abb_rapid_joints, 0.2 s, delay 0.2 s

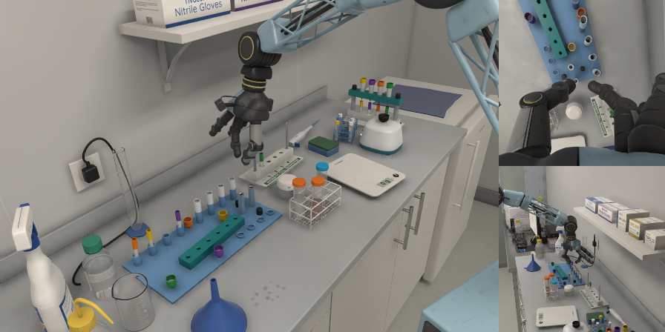R joints -18 29 -5 90 18 57 6, 751 246 1078, 3 23 -97, 100 -3 3, 22, tips 0 -24 176, 30 124 157, 0 22 178, -30 123 159. Torso joints 480. Base. Camera -106 710 1592, 76 -43 -50, -52 -85 -5
MoveAbsJ [-18.3,29.4,-4.7,89.9,18.0,56.8,6.5], vmax, fine, tool0;
g_MoveTo 21.8;
Set_thumb [0.0,-23.5,175.8];
Set_index [30.3,124.5,157.1];
Set_middle [0.0,21.6,177.7];
Set_ring [-30.3,122.7,158.8];
Set_torso [479.7];
Set_base [0.0,0.0,0.0];

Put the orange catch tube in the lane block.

MoveAbsJ [-25.3,30.6,-1.6,88.5,15.7,56.7,9.6], vmax, fine, tool0;
g_MoveTo 22.0;
Set_index [30.3,123.8,157.6];
Set_middle [0.0,21.7,177.7];
Set_ring [-30.3,125.5,156.1];
